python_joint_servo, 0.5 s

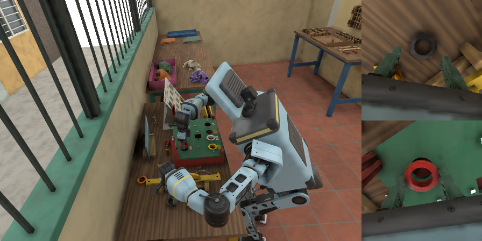R joints 133 3 -91 80 -82 92 72, 518 47 120, 1 -1 -100, 7 -100 1, 57. L joints 138 71 -105 107 -86 86 -95, 485 402 65, 0 -1 -100, 76 -65 0, 71. Torso joints 293. Base. Camera 141 1036 1065, 30 -76 -58, -95 -31 -8
right.servo_j([2.318, 0.061, -1.585, 1.388, -1.438, 1.599, 1.256])
right.gripper.move(0.057)
left.servo_j([2.404, 1.234, -1.840, 1.865, -1.506, 1.502, -1.658])
left.gripper.move(0.071)
torso.move(0.293)
base.move(0.000, 0.000, 0.000)

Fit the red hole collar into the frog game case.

right.servo_j([2.283, 0.071, -1.606, 1.409, -1.473, 1.561, 1.258])
right.gripper.move(0.047)
